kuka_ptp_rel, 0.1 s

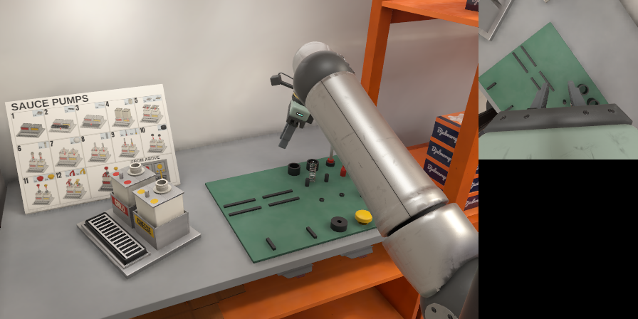R joints -7 59 -47 62 62 77 80, 723 -107 958, 18 31 -93, 86 -52 0, 38. Torso joints 518. Camera -176 382 1458, 81 -32 -48, -37 -93 -1

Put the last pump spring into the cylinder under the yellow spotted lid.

PTP_REL {A1 2.67, A2 1.56, A3 0.58, A4 -2.17, A5 -0.16, A6 0.71, A7 -1.21}
